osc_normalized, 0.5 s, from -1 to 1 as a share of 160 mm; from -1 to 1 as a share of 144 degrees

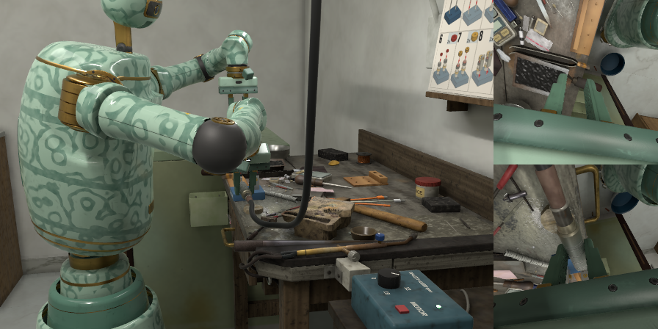R 400 -26 55, -6 41 -91, -99 -17 -1, 25. L 380 261 196, -1 1 -100, -99 -16 1, 26. Base. Camera 431 -1193 376, -2 98 -22, 100 1 -2

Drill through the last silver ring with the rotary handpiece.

[-0.005, 0.029, 0.000, 0.000, 0.000, 0.000, 0.72, 0.000, 0.000, 0.000, 0.000, 0.000, 0.000, 0.51, 0.000, 0.000, 0.000]
